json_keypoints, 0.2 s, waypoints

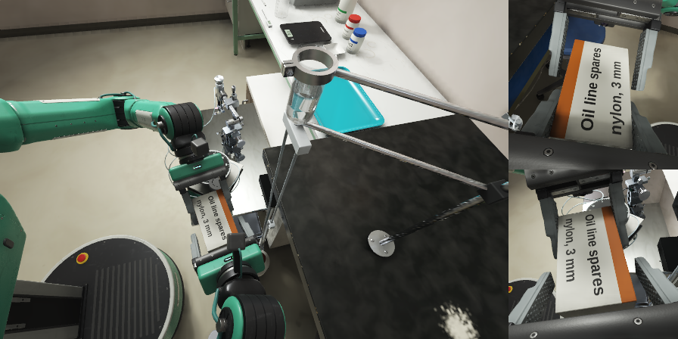R 533 10 883, -12 82 -57, 99 14 0, 94. L 527 56 883, 13 -81 -57, -99 -15 -1, 69. Camera 549 -134 1381, 16 48 -86, 97 -24 5
{"right": {"points": [547.4, -87.7, 950.5, 476.5, 1.9, 882.9, 589.2, 18.4, 882.4]}, "left": {"points": [510.9, 153.3, 951.6, 482.6, 49.4, 882.4, 570.7, 63.1, 883.2]}}

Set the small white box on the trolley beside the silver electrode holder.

{"right": {"points": [548.9, -107.2, 961.6, 479.1, -16.6, 894.0, 592.0, -1.7, 893.4]}, "left": {"points": [502.9, 179.4, 952.9, 478.9, 74.5, 884.5, 563.8, 90.0, 885.4]}}
